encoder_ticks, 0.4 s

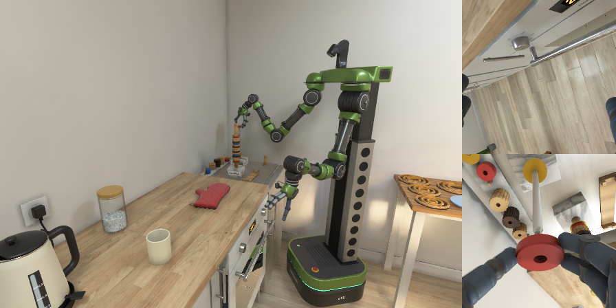R joints 35 33 116 6 -105 -151, 559 -478 1184, 30 24 -92, -62 79 0, 37, tips 0 -27 145, 12 26 146, -12 27 147. L joints 26 14 99 0 -110 0, 583 463 936, 61 29 -74, -66 -32 -68, 126, tips 0 75 145, 12 -74 147, -12 -74 147. Torso joints 666. Base. Camera 967 1431 1513, -17 -95 -28, -98 18 -1
2445,2428,3369,2113,856,329,37,0,-27,145,12,26,146,-12,27,147,2344,2205,3170,2050,799,2047,126,0,75,145,12,-74,147,-12,-74,147,666,0,0,2048

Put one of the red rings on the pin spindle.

2458,2407,3362,2134,878,334,23,0,-20,143,12,21,145,-12,19,145,2344,2205,3171,2051,799,2047,126,0,75,145,12,-74,147,-12,-74,147,666,0,0,2048
